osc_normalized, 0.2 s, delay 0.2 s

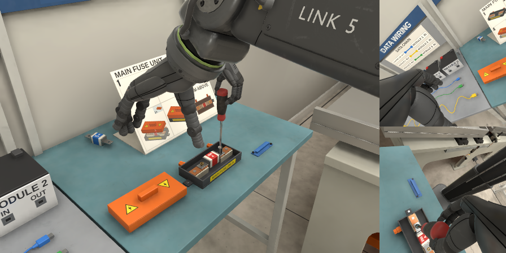R 510 -123 242, 37 5 -93, -92 -10 -37, 26, tips 13 19 105, 18 58 106, 3 58 105, -11 59 102, -23 60 92. L 399 377 425, 0 0 -100, -100 0 0, 81, tips 13 10 103, 18 -89 104, 3 -90 105, -11 -90 102, -24 -88 86. Base. Camera 201 678 648, 40 -76 -51, -89 -46 -1

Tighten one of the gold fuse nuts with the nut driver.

[0.001, 0.008, -0.005, -0.004, 0.001, -0.613, 0.82, 0.005, 0.074, -0.033, -0.005, -0.044, -0.013, 0.006, -0.020, -0.007, 0.000, 0.000, 0.000, 0.000, 0.000, 0.000, 0.000, 0.000, 0.000, 0.000, 0.000, 0.000, -1.00, 0.000, 0.000, 0.000, 0.000, 0.000, 0.000, 0.000, 0.000, 0.000, 0.000, 0.000, 0.000, 0.000, 0.000, 0.000, 0.000, 0.000, 0.000]
